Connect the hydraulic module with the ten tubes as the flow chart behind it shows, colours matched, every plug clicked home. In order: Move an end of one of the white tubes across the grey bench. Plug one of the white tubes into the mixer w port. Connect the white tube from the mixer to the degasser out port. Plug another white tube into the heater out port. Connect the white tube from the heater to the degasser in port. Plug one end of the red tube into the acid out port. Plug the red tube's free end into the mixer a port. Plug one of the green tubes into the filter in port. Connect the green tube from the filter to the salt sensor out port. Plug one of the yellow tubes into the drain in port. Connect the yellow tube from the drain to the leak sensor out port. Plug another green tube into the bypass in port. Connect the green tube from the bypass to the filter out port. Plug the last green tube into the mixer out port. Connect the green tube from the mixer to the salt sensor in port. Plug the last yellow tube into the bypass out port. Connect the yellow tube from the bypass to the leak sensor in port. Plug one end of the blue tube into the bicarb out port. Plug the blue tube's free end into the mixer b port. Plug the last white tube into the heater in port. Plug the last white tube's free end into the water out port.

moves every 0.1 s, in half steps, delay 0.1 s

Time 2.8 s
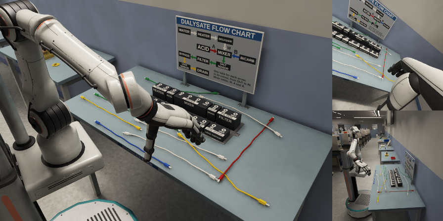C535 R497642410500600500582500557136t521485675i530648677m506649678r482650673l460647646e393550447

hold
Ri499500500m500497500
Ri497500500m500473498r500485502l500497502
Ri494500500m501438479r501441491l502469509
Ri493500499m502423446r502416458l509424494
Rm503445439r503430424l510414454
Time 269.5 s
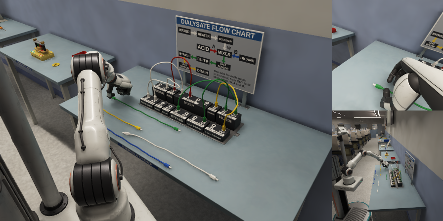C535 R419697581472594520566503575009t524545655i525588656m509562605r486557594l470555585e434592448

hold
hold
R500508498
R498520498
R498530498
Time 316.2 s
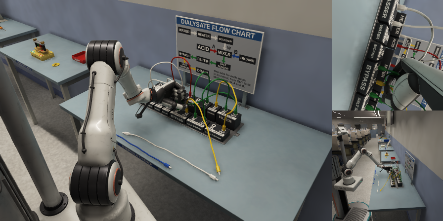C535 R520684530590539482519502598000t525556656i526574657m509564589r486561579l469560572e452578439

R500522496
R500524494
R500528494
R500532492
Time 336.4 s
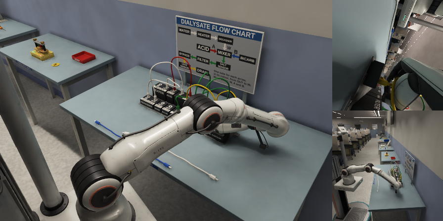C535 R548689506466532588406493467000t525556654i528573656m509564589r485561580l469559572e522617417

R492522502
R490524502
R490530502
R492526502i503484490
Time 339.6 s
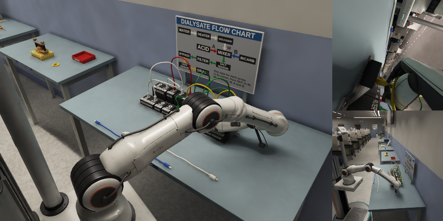C535 R547686507466532589406492467000t525557654i527574656m509564589r485561580l469559572e521614417

R490490502t501511494i502488494m500501499r500501499l500501499
R496496500t500507496i501492496r500501498
R498498498r500500499
Rt501508496
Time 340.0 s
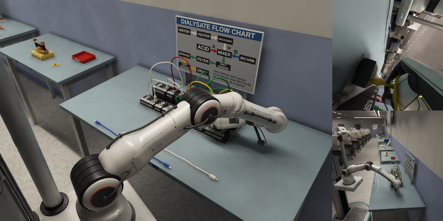C535 R546683507466532589406493467000t525557654i527573656m509564588r485562579l468560572e520611417

Rl501499501
Rm500500501
hold
hold
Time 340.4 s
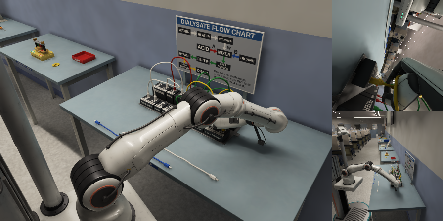C535 R546683507466532589406493467000t525556654i527574656m509565588r486561579l468559572e520611417

R500494498498504496500
R500488496494506492500
R500484496490508488500t501509496i502491496
R498490496486510484500t501508496i502492496
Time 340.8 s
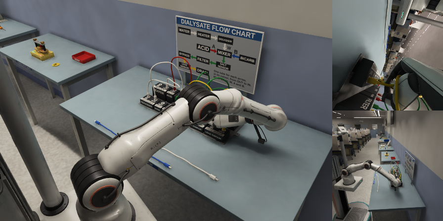C535 R546682507470536589405496470000t525556654i527574656m509564589r486561579l468559572e519607416

R498492496483512480500t501509495i502491495
R498490496481514477500t501511494i502489494
R498490498481516475500t501513493i502488492
R496494498481514475500t501515492i502486491
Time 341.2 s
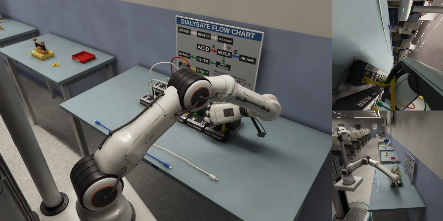C535 R547681506485550585403507479000t526556655i529573657m509565589r486561579l468559572e512594414

R496494498481514477500t501517491i500485490
R498494498481514477500t501519490i501483489
R498494496481514475500
R496492498483514478500
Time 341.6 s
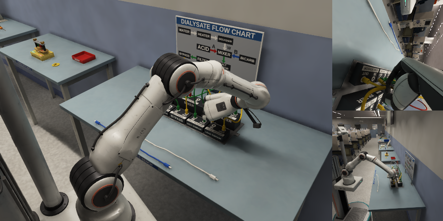C535 R548681506504563578403522487000t525557654i527573656m509565589r486561579l468559572e503581412

R498492498485512480500
R498494498486510482500
R498496498490508488500
R498496498492506492500
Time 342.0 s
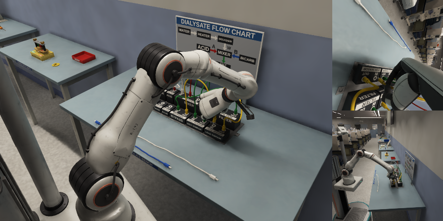C535 R548681505521569570407535493000t525557654i527573656m509565589r486561579l468559572e494573411

Rt502516492i503485491
Rt501512494i502489494m500500499l500500499
Rt501508496i502492496r500501499
Rl501500500
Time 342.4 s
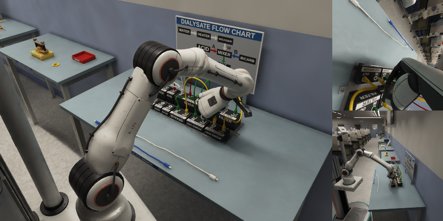C535 R548681505524570568407537494000t525556654i527573656m509565589r486561579l468559572e492572411

hold
Rr500500501
Rm500500501
hold
R496500498506496496500
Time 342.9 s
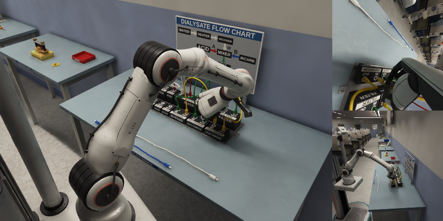C535 R548680505523570568407537494000t525556655i528573657m509565588r486562579l469559572e492572411

R496500498512494492500
R496502496514494492500
R496502496514494492500
R494504496514494490500
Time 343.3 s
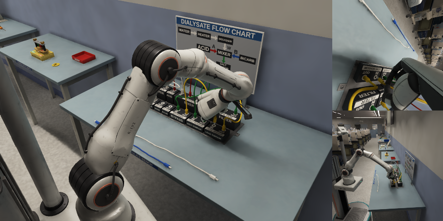C535 R548681506524564573409541493000t525556655i528573657m509565589r486562579l469559572e491571409

R496504498514494490500
R498508498
R498514498
R498516498
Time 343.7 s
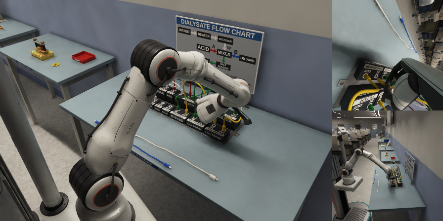C535 R547682506524556579412547494000t525556655i528573657m509565589r486562579l469559572e491570408

R498514498
hold
Rt500510495
Rt501512494i501490494
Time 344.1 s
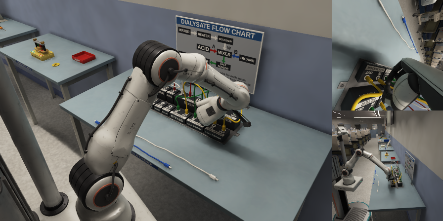C535 R547684506524556579412547494000t525556654i528573656m509565589r486562579l469559572e492571409

Rt501513494i501488493
R498500498t501516492i502485491
R498490498t502518491i503484490
R498482498t502519490
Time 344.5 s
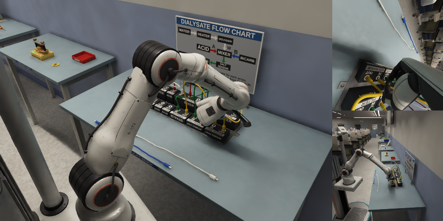C535 R547684506524556579412547494000t525556654i527573656m509565589r486562579l469559572e492571409

R500482498t502517491i503485490
Rt501512494i502488493m500500499r500500499
R500496498t501508496i502492496
Ri502492496
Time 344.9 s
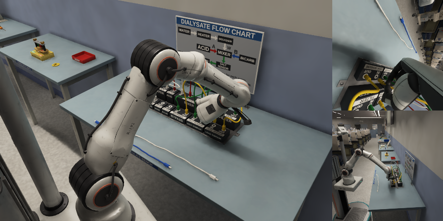C535 R547682506524556579412547494000t525556654i527573656m509565589r486562579l469559572e491570408

hold
R498498498
Rm500500501
R500496500496502508500r499500500
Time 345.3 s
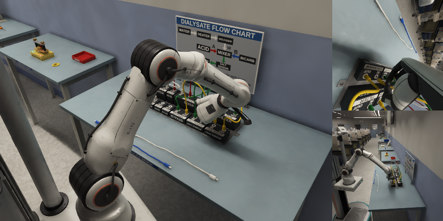C535 R547682506524556579412547494000t525556655i528573657m510565588r486562579l469559572e491570408

R500498502494502514500
R500504502496502510500
R500512500
R498512498
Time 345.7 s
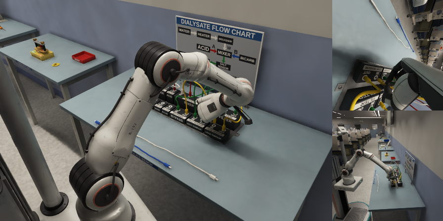C535 R547683506521560577409541493000t525556655i528573657m509565589r485561579l469559572e493572409

R498512498
hold
R500502496
Rt500510495
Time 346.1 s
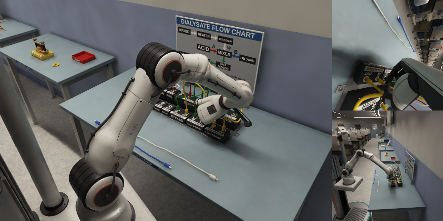C535 R547685506521560577409541494000t525556655i528573657m509565589r485561579l469559572e493572410

Rt501512494i501489494
R498502498t501514493i502487492
R498506500t501516492i502485491
R498512500t502518491i503484490
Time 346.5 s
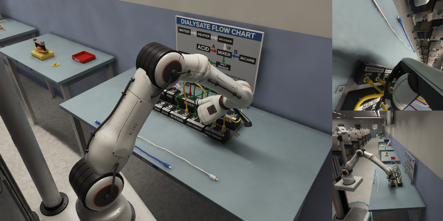C535 R547685506521560577409541494000t525556654i527573656m510565589r485561579l469559572e494572410

R500516498t503519490i504483489
R498520498t502519490
R498520498
R496524498
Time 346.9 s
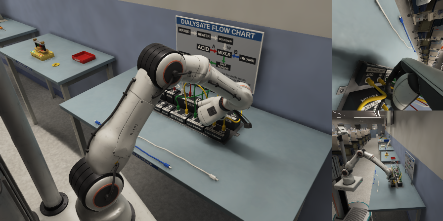C535 R547687506522560577409541494000t525556654i527573656m510565589r485561579l469559572e494573410

R496526498t502517492i503485491
R496530498t501514494i502488493m500499501r500500501l501500501
R498536498m500499502r500499502
R498540498t501515494i501488493l501499502
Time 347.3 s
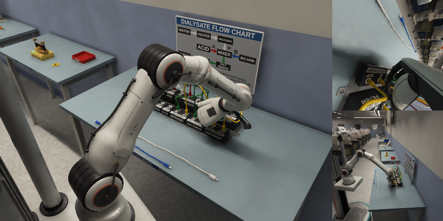C535 R547687507522560577409541494000t526555653i531572655m510564590r485561580l469559572e495574411

R504544494t500517494
Ri498488493
Rt503518493i503486492
Rt503519493r500500499
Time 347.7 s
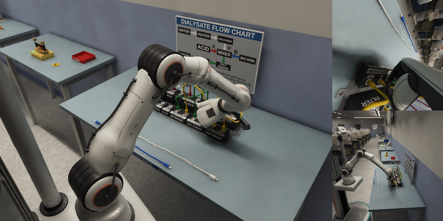C535 R547689507522560577409541494000t524555653i527572655m510564591r485561581l469558574e495574412

R504526492t503519492i502485491m500500499l500501499
R502506494
R502490494t504520491i504484490r500501499
R502490494t503518492i502485491
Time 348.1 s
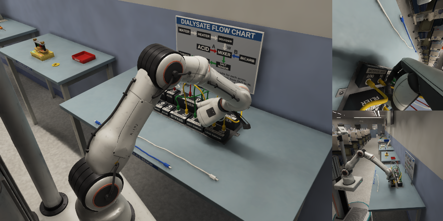C535 R547688506522561577409541493000t524555654i528573656m510564590r486561580l468559573e495574411

Rt503516493i502487492l501500500
Ri503486491
Rt503516492i502485491r500499500
R498498498i501484490
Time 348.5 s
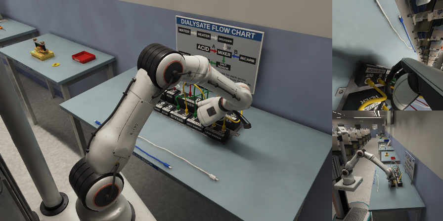C535 R547687506521560577409541493000t524556654i528573657m510564590r486561580l469559573e494573411

Rt503517491
Rt504518490i504483489
Rr500501499
Rt504519490
Rt503515492i503487491m500500502r500500501l501499501
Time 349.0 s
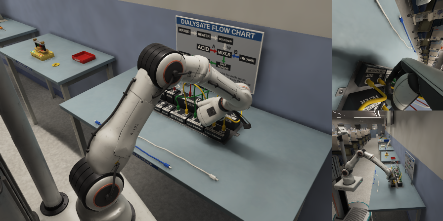C535 R547687506521560577409541493000t523556654i527573657m510564590r486561580l469559573e494573411

Rt502503497i500500496m499499507r500498506l502497504
Rt502491500i499512500m499496509r500497511l501497507
Rt501488501i498514500m499499507r500498506l501498510
Rt502488502i498513501m500500504r500500503
Rt500494501i499506501m500500503r500500503
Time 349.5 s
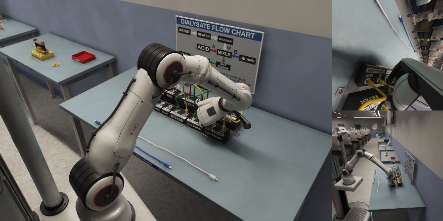C535 R547687506521560577409541494001t524550654i526583656m509561599r486558589l470556580e494573411

R500498498t500499500i500501500m500500503l500500502
Rm500500503
Rm500500503r500499502
Rm500501503
Rr500499502
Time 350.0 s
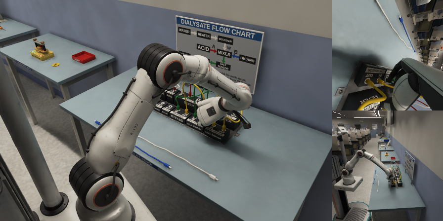C535 R547687506521560577409541493009t524545655i525589657m509561603r486558593l469555585e494573411

hold
hold
Rm500500501
hold
R500500496
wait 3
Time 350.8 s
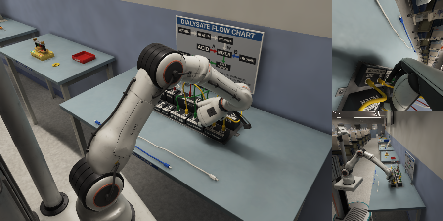C535 R547688506521560577409541493009t524545655i525589657m509561605r486557594l469555585e494573411

R496494484
R493492470
R485484454
R473476443
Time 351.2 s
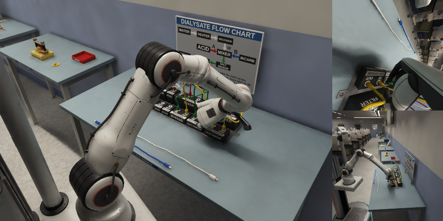C535 R546687502521560577409541494009t524545655i525589657m509561605r486557594l469555585e493572409

R454462439
R443458445
R470494493498494496500
R503540542498486492500
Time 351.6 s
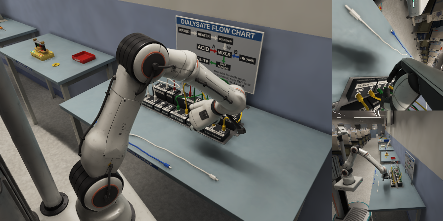C535 R537679490522559578409542494009t524545655i525589657m509561605r486557594l469555585e484563400

R477562527498470482500
R430554484501454472500
R403530465503448466500
R406510480503448466500
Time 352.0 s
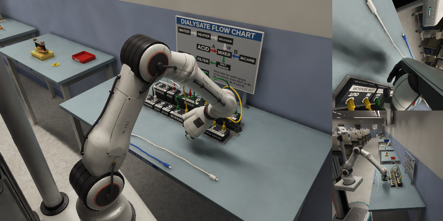C535 R527691493510557582422556471009t524545655i525589657m509561605r486557594l469555585e485565405

R416494502501450468500
R422486518501448466500
R425480528501450466500
R427476534501450466500
